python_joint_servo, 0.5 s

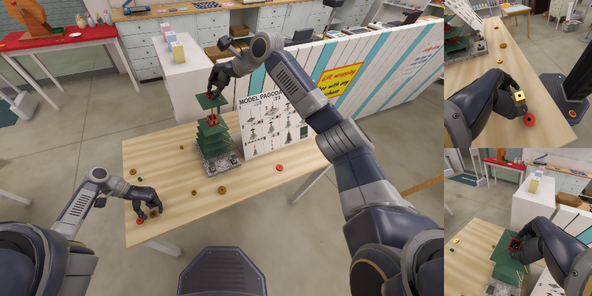R joints 12 80 -54 61 75 -70 25, 623 47 342, -18 45 -88, 91 41 2, 14, tips 15 26 124, 15 66 126, 7 45 64, -10 43 57, -22 42 52. L joints 92 43 -94 81 88 -95 -65, 293 278 18, -46 -20 -87, -39 92 -1, 27, tips 15 -18 124, 15 -75 126, 6 -43 74, -10 -40 67, -21 -39 60. Torso joints 565. Base. Camera 109 3 679, 61 1 -79, 1 -100 0
right.servo_j([0.213, 1.390, -0.942, 1.067, 1.302, -1.220, 0.431])
right.gripper.move(0.014)
right.move_thumb(0.015, 0.026, 0.124)
right.move_index(0.015, 0.066, 0.126)
right.move_middle(0.007, 0.045, 0.064)
right.move_ring(-0.010, 0.043, 0.057)
right.move_little(-0.022, 0.042, 0.052)
left.servo_j([1.597, 0.745, -1.636, 1.406, 1.530, -1.651, -1.126])
left.gripper.move(0.027)
left.move_thumb(0.015, -0.018, 0.124)
left.move_index(0.015, -0.075, 0.126)
left.move_middle(0.006, -0.043, 0.074)
left.move_ring(-0.010, -0.040, 0.067)
left.move_little(-0.021, -0.039, 0.060)
torso.move(0.565)
base.move(0.000, 0.000, 0.000)

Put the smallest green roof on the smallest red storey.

right.servo_j([0.230, 1.248, -0.973, 1.095, 1.238, -1.129, 0.385])
right.gripper.move(0.000)
right.move_thumb(0.016, 0.033, 0.123)
right.move_index(0.016, 0.058, 0.124)
right.move_little(-0.022, 0.041, 0.051)
left.servo_j([1.599, 0.745, -1.636, 1.407, 1.530, -1.651, -1.126])
left.gripper.move(0.025)
left.move_thumb(0.015, -0.019, 0.124)
left.move_index(0.015, -0.074, 0.126)
left.move_middle(0.007, -0.044, 0.074)
left.move_ring(-0.010, -0.040, 0.066)
